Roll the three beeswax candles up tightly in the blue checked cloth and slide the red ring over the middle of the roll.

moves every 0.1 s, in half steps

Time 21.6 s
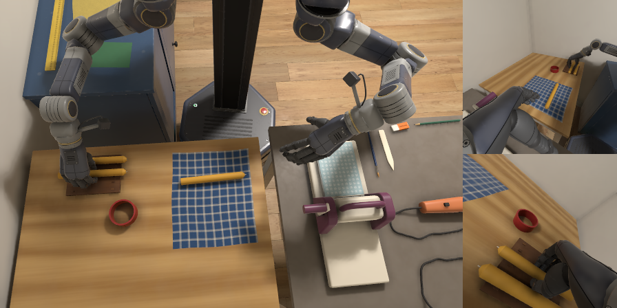C570 R404730318500600500507500400020t515526625i521560626m504561626r487561622l472563609e395696419 L552684332457582536563499577096t515512623i521394624m504394625r487393622l472396602e632680388

Rt503530490i499491496m500496497r501497499
Rt503529490i499489496m500494498r501496499
R502490501t502527491i499488496
R502470501t502526491
R507450500i500486495m501493497r500495498
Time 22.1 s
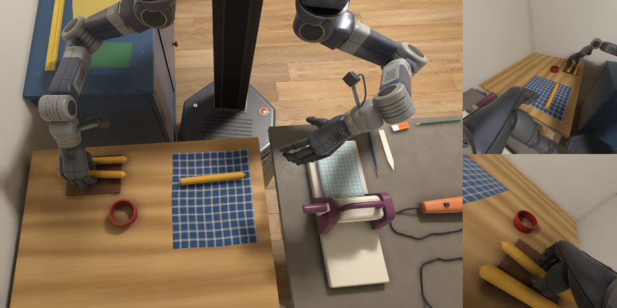C570 R404729318500600500507500400016t516531624i520562625m503562625r488561622l472559609e395695419 L552684332457582536563499577096t515512623i521394624m504394625r487393622l472396602e632680388

R516442500
R542452499e486476480
R573474494500498500500e492486470
R596490491e500500461
R606496490t499525491e504504449
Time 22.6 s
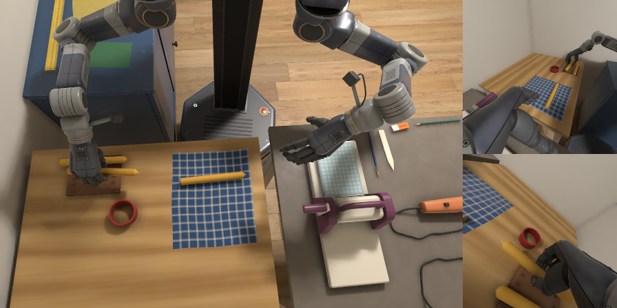C570 R419718316500600500508500400016t517531624i521562625m504561625r487560621l472559609e392691412 L552684332457582536563499577096t515512623i521394624m504394625r487393622l472396602e632680388

R606498490500498500500e506504441
R606498490e510502434
R606496490e516502428
R607498491500498500500e520500421
R607498491e528500417
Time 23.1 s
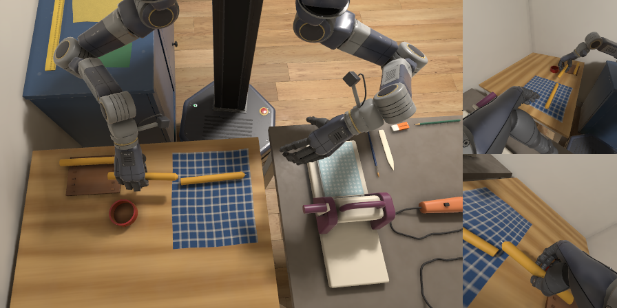C570 R449718313500600500509500400016t516531625i521562625m504561625r487560621l472559609e396692393 L552684332457582536563499577096t515512623i521394624m504394625r487393622l472396602e632680388

R606498490e534498413
R606498490498498499500t498525491e543496414
R606498490e552494415
R606496490e561492415
R604496491500498500500e568492419
